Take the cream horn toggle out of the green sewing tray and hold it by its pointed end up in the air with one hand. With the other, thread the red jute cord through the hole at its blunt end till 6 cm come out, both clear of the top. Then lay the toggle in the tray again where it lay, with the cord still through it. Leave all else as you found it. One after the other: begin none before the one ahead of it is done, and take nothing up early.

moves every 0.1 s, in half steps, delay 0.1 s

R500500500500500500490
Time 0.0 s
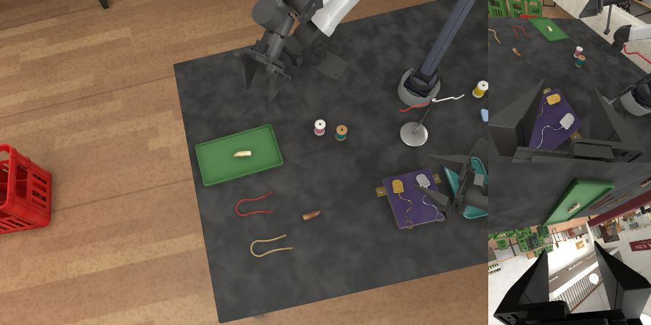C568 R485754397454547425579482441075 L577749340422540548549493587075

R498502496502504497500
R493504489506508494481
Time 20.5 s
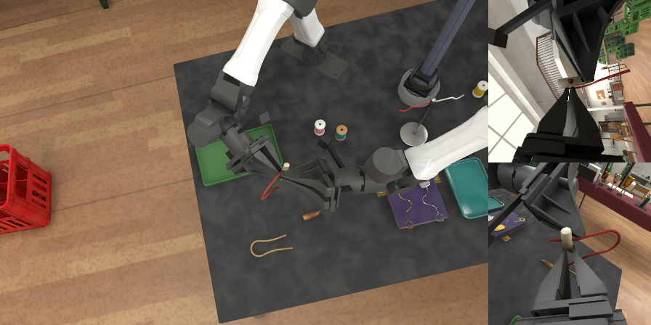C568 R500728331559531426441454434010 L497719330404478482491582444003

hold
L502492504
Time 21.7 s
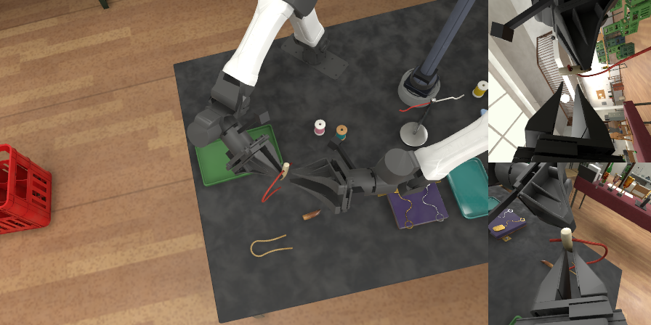C568 R500728331559531426441454434010 L503720330404477483491582444021

L505510532
L489508528
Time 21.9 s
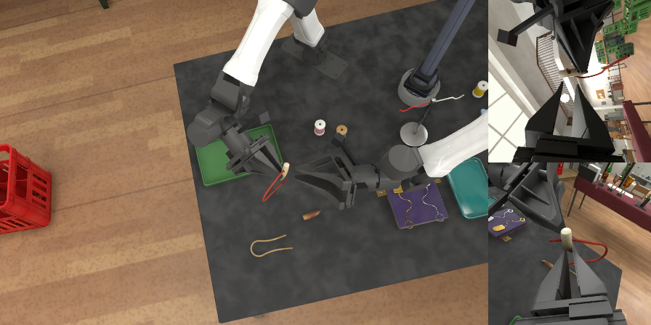C568 R500728331559531426441454434010 L506722333404478482491582444021

L480504523
L477506517500498500500
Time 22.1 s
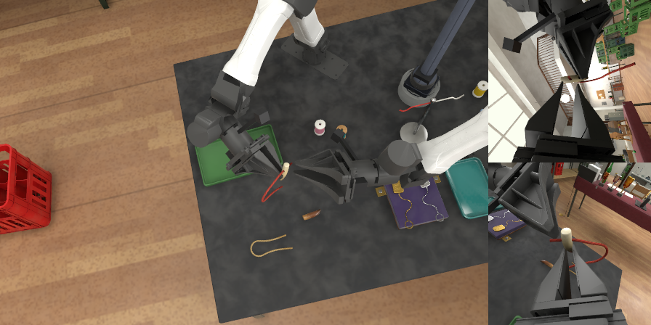C568 R500728331559531426441454434010 L505723336404477483491582444021

L482504511
L489502507
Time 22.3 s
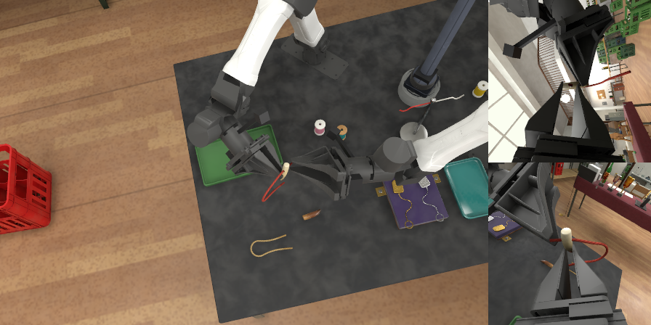C568 R500728331559531426441454434010 L503723337404477482491582444021

hold
L496502502
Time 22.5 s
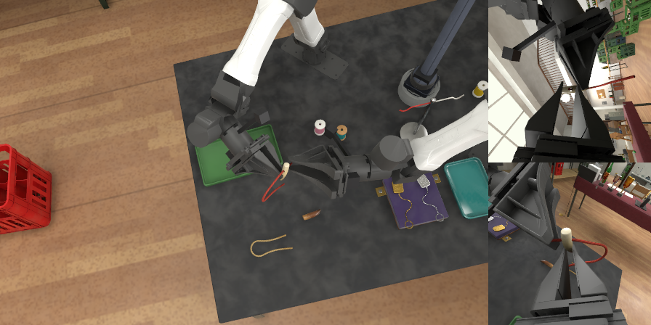C568 R500728331559531426441454434010 L502723338404477482491582444021

hold
hold
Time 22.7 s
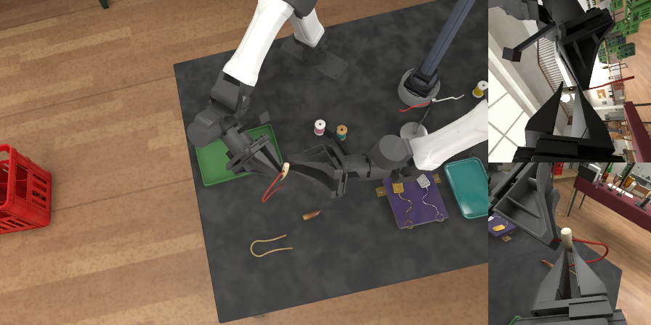C568 R500728331559531426441454434010 L502723338404477482491582444021

hold
L497502501500500500485
